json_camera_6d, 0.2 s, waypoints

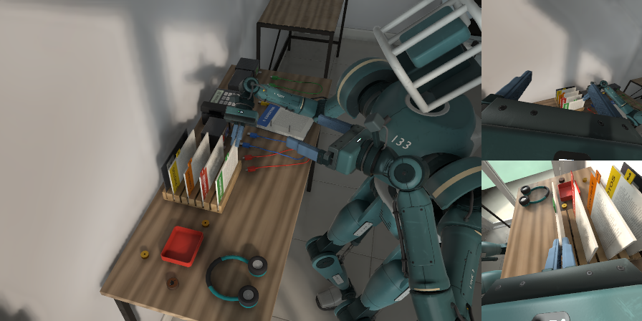R -20 -61 1420, -23 96 -14, -95 -20 22, 5. L 139 -59 836, -77 -39 50, 64 -43 64, 110. Base. Camera 1112, -2 -70 -71
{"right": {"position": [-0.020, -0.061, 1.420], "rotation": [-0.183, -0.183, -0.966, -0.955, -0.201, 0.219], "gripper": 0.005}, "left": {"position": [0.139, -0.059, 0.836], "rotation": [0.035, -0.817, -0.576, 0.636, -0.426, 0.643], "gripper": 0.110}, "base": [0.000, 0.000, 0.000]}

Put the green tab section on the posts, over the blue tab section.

{"right": {"position": [-0.020, -0.064, 1.417], "rotation": [-0.182, -0.183, -0.966, -0.955, -0.201, 0.218], "gripper": 0.000}, "left": {"position": [0.139, -0.059, 0.836], "rotation": [0.035, -0.817, -0.576, 0.636, -0.426, 0.643], "gripper": 0.110}, "base": [0.000, 0.000, 0.000]}
